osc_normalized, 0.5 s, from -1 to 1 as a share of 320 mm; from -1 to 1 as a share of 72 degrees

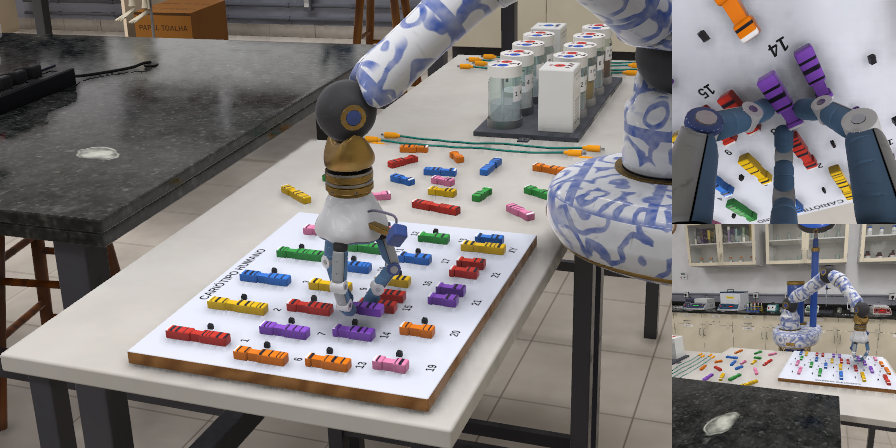R 393 428 903, 1 0 -100, 86 51 1, 19, tips 0 -18 145, 16 9 146, -15 8 145. Base. Camera -128 1631 1506, 38 -85 -35, -92 -39 -5

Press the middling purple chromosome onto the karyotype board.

[0.001, -0.001, -0.035, 0.000, 0.000, 0.000, 0.93, 0.000, 0.000, 0.000, 0.000, 0.000, 0.000, 0.000, 0.000, 0.000, 0.000, 0.000, 0.000]
